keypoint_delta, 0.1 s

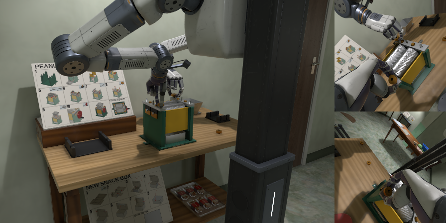R 38 280 1289, -1 100 0, 80 1 -60, 31, tips 15 24 124, 23 70 125, 6 70 125, -10 40 66, -22 39 60. L -25 280 1102, 1 100 0, 20 0 -98, 31, tips 15 -24 124, 24 -69 126, 6 -70 125, -9 -40 66, -21 -39 59. Base. Camera 1261, 0 28 96, 100 -1 0

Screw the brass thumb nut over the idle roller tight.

R499501500503500480503499521t500505500i500495500m500496500r500500500l500500499 L504500501510500514484500485t500496500i500506500m500505500r500500500l500500499
